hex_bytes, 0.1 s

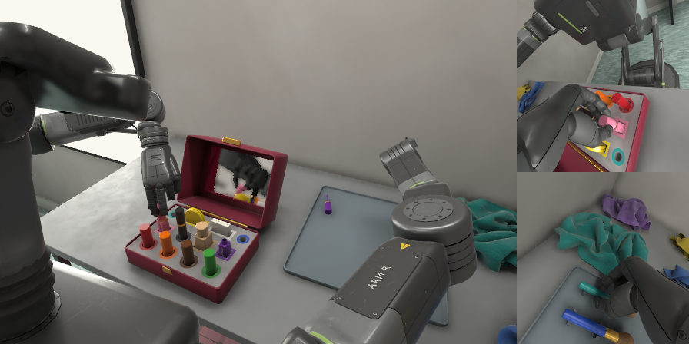R 433 534 614, 8 98 19, 92 0 -39, 1, tips 15 35 124, 16 57 125, 7 45 63, -10 43 56, -22 41 51. L -224 446 561, 0 100 0, -32 0 95, 12, tips 16 -33 124, 24 -61 125, 5 -60 124, -10 -42 56, -22 -42 51. Base. Camera 559, 0 53 85, 100 0 0

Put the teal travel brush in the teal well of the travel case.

800800800800800800FFE8008008008008008008008008008008008008008008008008008008048037C7DA78008008008017F17FE800800800800800800800800800800800800
